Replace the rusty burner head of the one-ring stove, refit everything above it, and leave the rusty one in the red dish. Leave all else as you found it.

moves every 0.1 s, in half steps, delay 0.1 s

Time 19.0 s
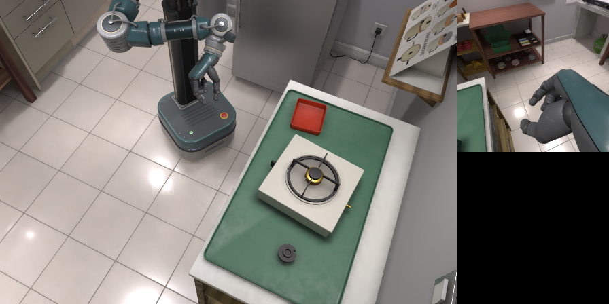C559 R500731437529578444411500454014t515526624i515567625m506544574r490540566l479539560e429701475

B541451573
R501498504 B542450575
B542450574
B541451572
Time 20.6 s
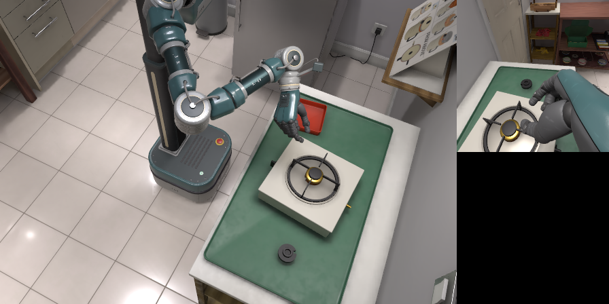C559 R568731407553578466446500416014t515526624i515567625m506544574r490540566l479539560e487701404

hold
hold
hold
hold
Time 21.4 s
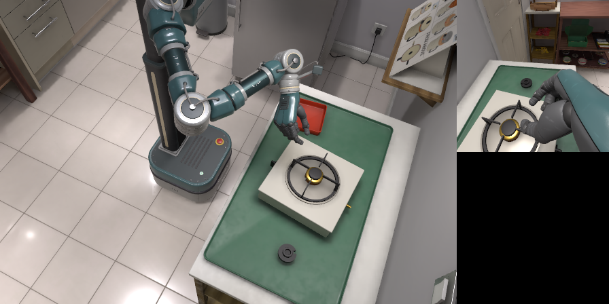C559 R569734406553578466446500416014t515526624i515567625m506544574r490540566l479539560e487703403

R499556504e498552501
R499556504e498552501
R501548504e498548501
R501538502e498542499
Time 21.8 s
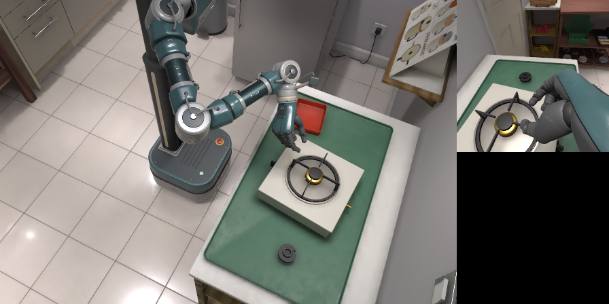C559 R569745406553578466446500416014t515526624i515567625m506544574r490540566l479539560e487713404

R499538502e498542499
R499536502e498542499
R499526502e499534498
hold
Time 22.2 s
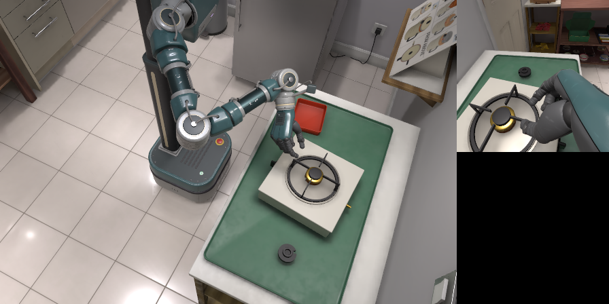C559 R569753406553578466446500416014t515526624i515567625m506544574r490540566l479539560e487721404

hold
hold
hold
hold
R507514494
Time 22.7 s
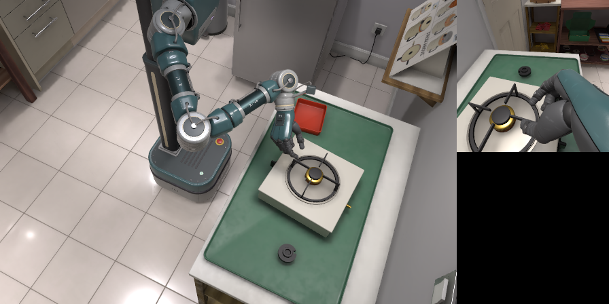C559 R569754406553578466446500416014t515526624i515567625m506544574r490540566l479539560e487723403

R515528488
R522538482501500502500
R524540481t500503500i500499500
R521536484500502500500t500505500i500497500
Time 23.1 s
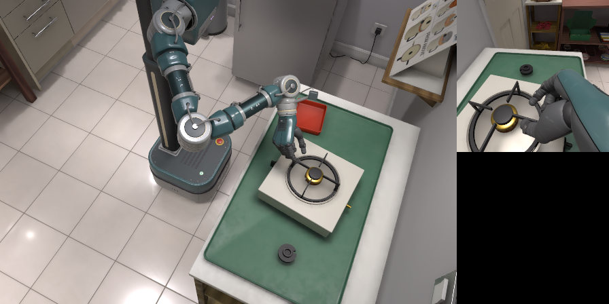C559 R571758403553578466446500416014t515526624i515567625m506544574r490540566l479539560e488725404

R515532488t500505500
R513526493t500505500i500497500
R511524493t500504500i500496500
R508514498t500504500
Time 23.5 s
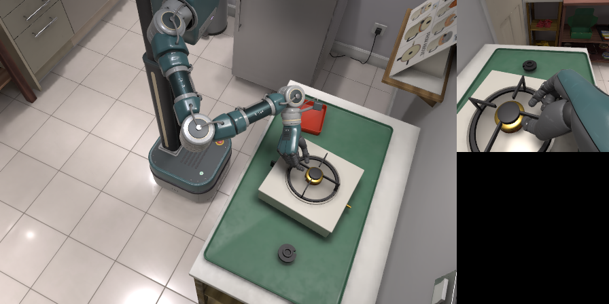C559 R575765400552578466445500416007t515531624i515564625m506544574r490540566l479539560e489728406

R502506499t500504500i500496500
Rt500504500i500496500
Rt500504500i500496500
Rt500499500i501496500
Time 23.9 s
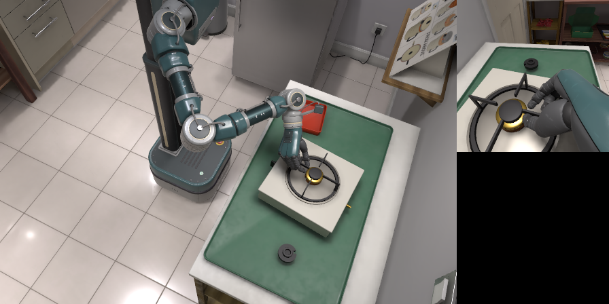C559 R576767399552578466445500416001t515535625i516559625m506544574r490540566l479539560e490729406

Ri501496500
Rt500499499i501496500
Ri500496500
Rt500502500
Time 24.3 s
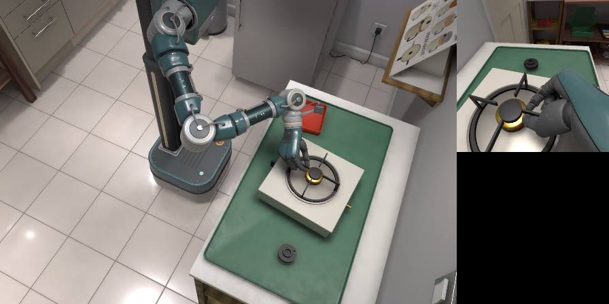C559 R576767399552578466445500416000t515535625i517555625m506544574r490540566l479539560e490729406

Rt501512497i501491496m500500499r500500499l500500499
Rt503526490i505478488m500500497r500500497l500500497
Rt505535482i507469480l501500497
Rt503529487i505476487m500500497r500500497
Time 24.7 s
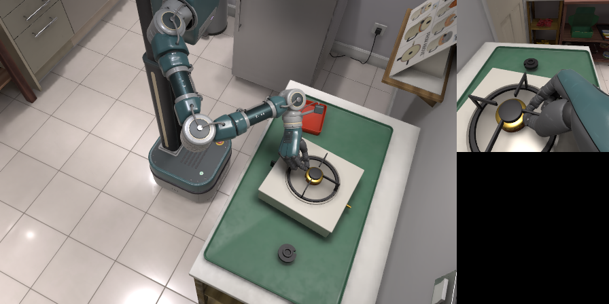C559 R576768399552578466445500416000t515537624i517551624m506544573r490540565l478539559e490729406

Rt503528487m500500497r500500497l501501498
Rt502524489i504479489m500500497l501501498
Rt502517493i503485493m500500497r500500497l500500498
Rm500500497r500500497l500500498
Rm500500497l500500498
Rm500500497r500501497l500501498
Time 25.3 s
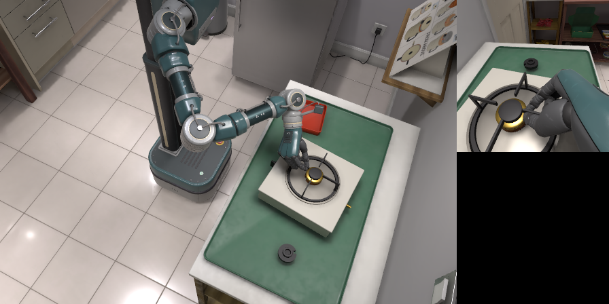C559 R576768399552578466445500416000t515538624i517551624m506544567r490540559l479540554e490729406

hold
R499496502m500501497l500501498
hold
Rr499501499l500501499
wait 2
R499482502500500494500r500502500e494488493
R499464504499500488500
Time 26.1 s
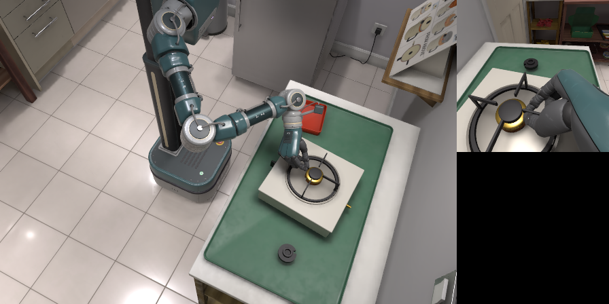C559 R576767399552578466445500416000t515538624i517551624m506545563r490542556l478542551e490729406

R505448511498498486500t502520493i503483492
R514442521498496486500
R532434535499492490500t504524490i504479489
R548432548498490494500t505528486i504475486
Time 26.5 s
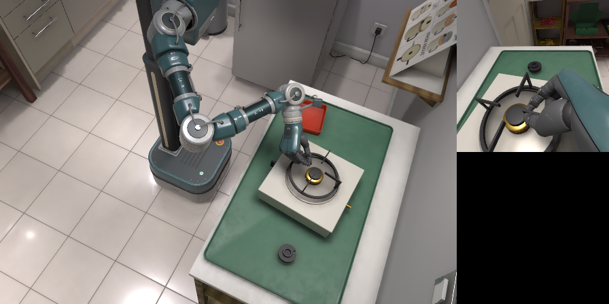C559 R578759401559574466446504416000t514538624i518551625m506545563r490543556l478542551e489726405

R564438562499486498500t505532484i505472484e566480522
R574448570499486498500t508535481i507469481e574478528
R579462574500484500500t508538478i507467478
R582476576499484498500
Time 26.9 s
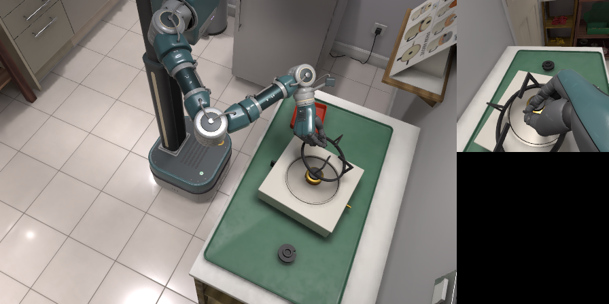C559 R590748412563572472454506412000t513538624i517550624m506545562r490543556l478542551e501722409

R582488578499484498500
R582498578498484499500e569496552
R579518574498482499500e558498549
R573538568499480498500
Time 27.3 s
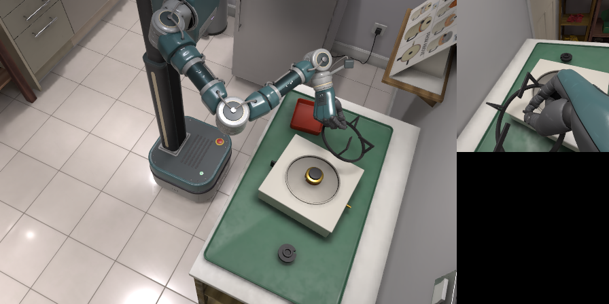C559 R607745427565573479463506407000t513538624i517550624m506545562r490543556l478542551e516722419

R554570550499480498500t509539477
R533592533499482498500
R514608515499484498500e488546509
R503606505499484498500e482542503
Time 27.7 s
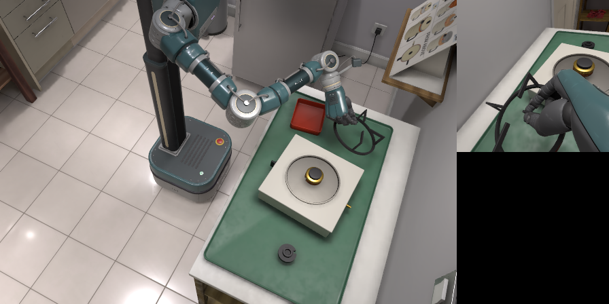C559 R620758438568572487476505403000t514538624i517550624m506545563r490544556l478542551e523727426

R496594501500486500500e479538499
R494578500500490500500e484534502
R496558499e489526505
R496544501499498498500e496518507
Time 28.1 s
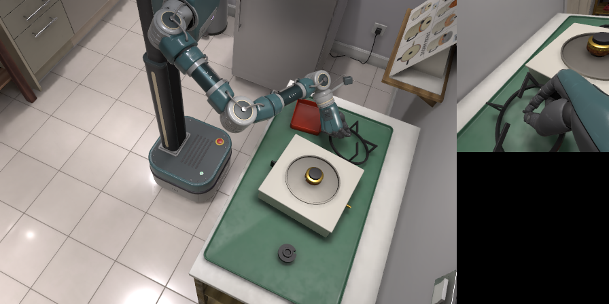C559 R620778438569572494485506401000t514538624i517550624m506545563r490544556l478542551e519734427

R499526502
hold
hold
hold
